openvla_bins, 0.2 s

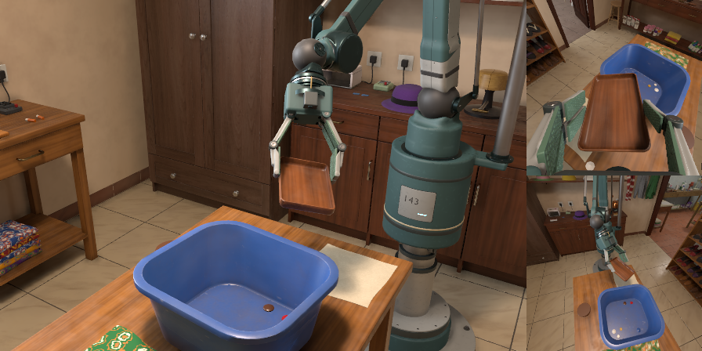R 97 -8 1207, -6 94 -32, -100 -8 -5, 119. Camera 760, 1 -91 -41

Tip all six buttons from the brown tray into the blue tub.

130 130 136 109 141 111 171
